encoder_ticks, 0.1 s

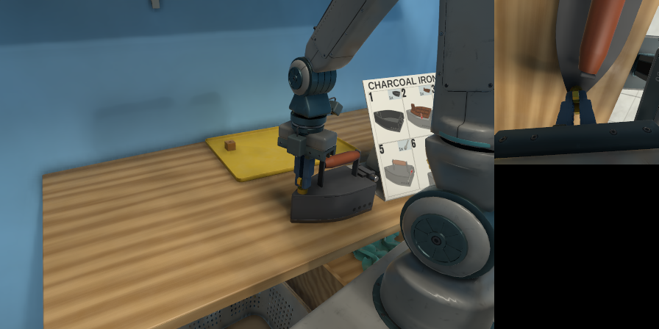R joints 1 4 -7 137 1 39 72, 371 -46 101, 0 0 -100, -99 -15 0, 8. Torso joints 468. Base. Camera -49 436 467, 70 -55 -46, -62 -79 0
2065,2098,1966,3607,2060,2487,2863,8,468,0,0,2048

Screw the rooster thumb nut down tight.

2065,2098,1964,3608,2060,2487,2875,0,468,0,0,2048
